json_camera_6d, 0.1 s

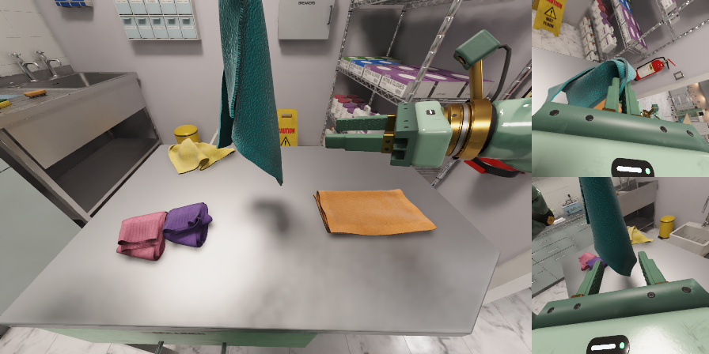R 120 -73 289, -83 -12 54, 51 -55 66, 59. L -52 -232 199, 67 -15 73, 71 -17 -68, 7. Base. Head 0 40. Camera 1220, 0 -77 -64
{"right": {"position": [0.120, -0.073, 0.289], "rotation": [-0.218, -0.823, -0.524, 0.510, -0.554, 0.658], "gripper": 0.059}, "left": {"position": [-0.052, -0.232, 0.199], "rotation": [-0.230, -0.973, 0.004, 0.710, -0.171, -0.683], "gripper": 0.007}, "base": [0.000, 0.000, 0.000], "head": [0.000, 0.697]}

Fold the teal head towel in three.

{"right": {"position": [0.120, -0.073, 0.289], "rotation": [-0.219, -0.823, -0.524, 0.510, -0.554, 0.658], "gripper": 0.059}, "left": {"position": [-0.054, -0.228, 0.199], "rotation": [-0.342, -0.931, 0.127, 0.666, -0.336, -0.666], "gripper": 0.005}, "base": [0.000, 0.000, 0.000], "head": [0.001, 0.697]}
